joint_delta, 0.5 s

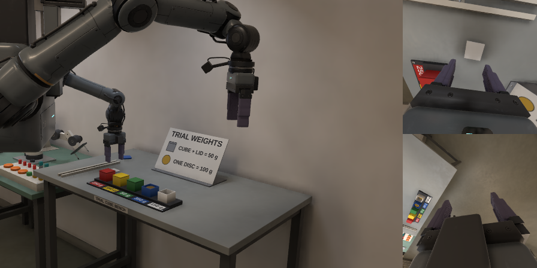R joints 132 6 -135 64 -78 54 136, 590 -152 419, 0 0 -100, 0 -100 0, 94. L joints 79 98 -102 81 -67 5 21, 256 705 76, 0 -1 -100, 79 61 0, 64. Torso joints 479. Base. Camera 290 -1176 595, 19 96 -20, 98 -19 5

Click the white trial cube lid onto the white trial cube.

L480483484448529522468500 B500500500
